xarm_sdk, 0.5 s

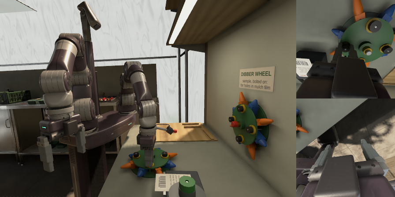R 230 -402 177, 1 0 -100, 0 -100 0, 94. L 386 -158 56, 0 0 -100, -25 97 0, 23. Base. Camera 634 -662 403, -43 89 -15, 90 43 -4
right.set_servo_cartesian([229.8, -402.5, 176.9, 179.8, -0.4, 0.1])
right.set_gripper_position(850)
left.set_servo_cartesian([386.4, -158.1, 55.9, 179.9, 0.0, -165.7])
left.set_gripper_position(212)
base.move(0.0, 0.0, 0.0)

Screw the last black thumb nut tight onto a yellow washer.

right.set_servo_cartesian([229.9, -402.3, 176.9, 179.8, -0.4, 0.1])
left.set_servo_cartesian([386.4, -157.2, 56.0, 179.8, 0.0, -178.0])
left.set_gripper_position(4)
base.move(0.0, -0.1, 0.0)
